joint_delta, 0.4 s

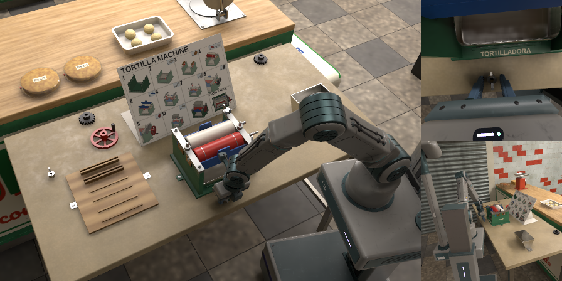R joints -11 41 -24 121 17 16 49, 491 -110 837, 6 -20 -98, -95 -30 0, 35. Torso joints 545. Base. Camera 758 671 2103, -16 -63 -76, -98 20 4

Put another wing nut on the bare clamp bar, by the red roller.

R504503503500501497498465 B500500500
